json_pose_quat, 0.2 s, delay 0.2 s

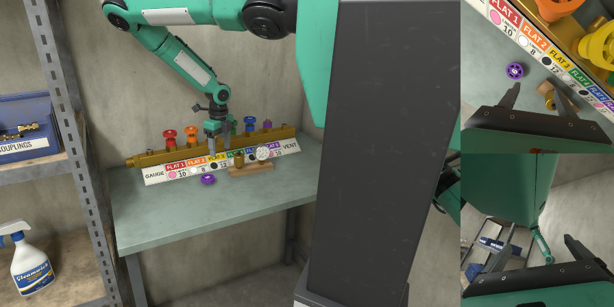R 158 25 331, -13 79 60, 90 -16 41, 110. L 301 535 108, 0 0 -100, 99 -16 0, 70. Base. Camera -581 -16 609, 77 45 -45, 49 -87 -2
{"right": {"position": [0.158, 0.025, 0.331], "rotation": [0.503, -0.190, -0.406, -0.738], "gripper": 0.110}, "left": {"position": [0.301, 0.535, 0.108], "rotation": [0.000, 0.761, 0.649, 0.001], "gripper": 0.070}, "base": [0.000, 0.000, 0.000]}

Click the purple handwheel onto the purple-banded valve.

{"right": {"rotation": [0.504, -0.190, -0.406, -0.739]}, "left": {"position": [0.242, 0.549, 0.058], "rotation": [0.001, 0.683, 0.730, 0.000]}}
